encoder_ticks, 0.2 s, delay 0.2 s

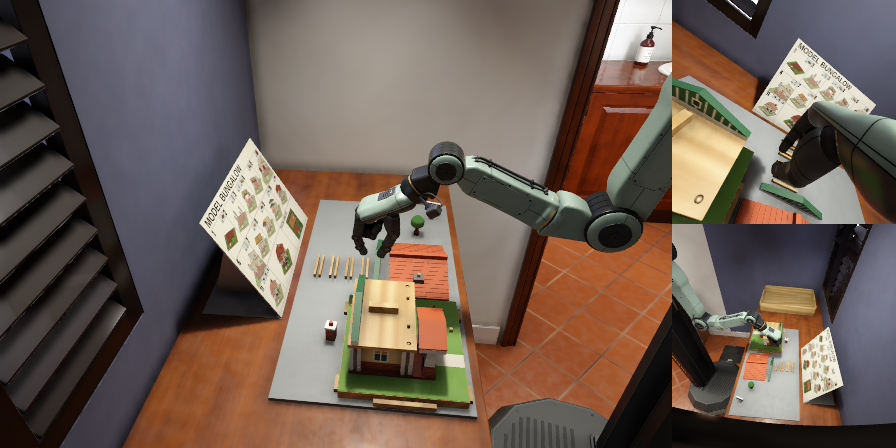R joints -7 6 107 1 -72 0, 621 87 152, 6 2 -100, 99 13 6, 8, tips 19 37 149, 21 76 150, 8 52 90, -13 48 80. Torso joints 811. Base. Camera 419 915 809, 27 -78 -57, -95 -32 -1
1971,2119,3263,2058,1224,2045,8,19,37,149,21,76,150,8,52,90,-13,48,80,811,0,0,2048

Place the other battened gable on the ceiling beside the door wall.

2106,2120,3194,2144,1282,1908,9,19,37,149,21,76,150,8,53,89,-13,48,80,811,0,0,2048
